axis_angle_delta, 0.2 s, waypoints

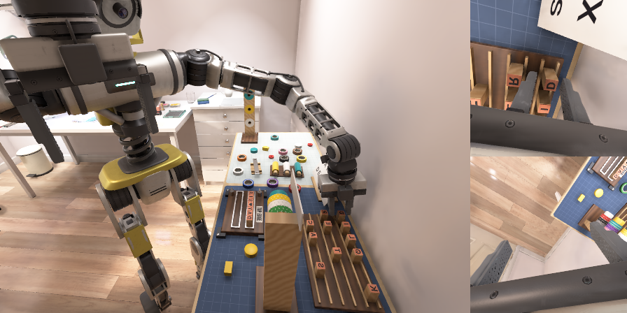R 387 -115 410, 0 0 -100, 0 100 0, 110. L 526 367 54, 11 10 -99, 70 69 15, 34. Base. Camera 708 -143 526, -69 52 -51, 63 78 -5

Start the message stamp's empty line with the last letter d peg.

right position: 0.0 0.0 0.0
left position: 0.0 0.0 -1.0; rotation: 0.27 -0.96 0.04 0.1
base: 0.0 0.0 0.0
